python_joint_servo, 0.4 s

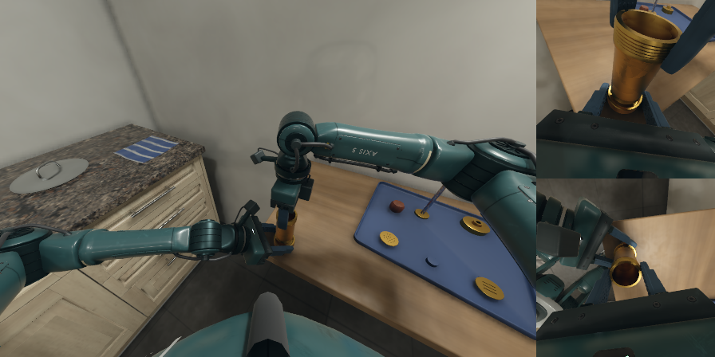R joints 89 25 -82 107 -88 96 -165, 396 -45 114, -1 1 -100, 93 -37 -2, 50. L joints 60 41 -91 120 -144 27 27, 391 -40 19, 31 -81 -50, -93 -36 0, 57. Torso joints 414. Base. Camera 115 0 453, 78 0 -63, 0 -100 0
right.servo_j([1.547, 0.430, -1.439, 1.872, -1.542, 1.684, -2.887])
right.gripper.move(0.050)
left.servo_j([1.040, 0.722, -1.581, 2.102, -2.506, 0.465, 0.473])
left.gripper.move(0.057)
torso.move(0.414)
base.move(0.000, 0.000, 0.000)

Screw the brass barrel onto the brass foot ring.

right.servo_j([1.528, 0.436, -1.453, 1.881, -1.564, 1.668, -2.887])
right.gripper.move(0.041)
left.gripper.move(0.047)
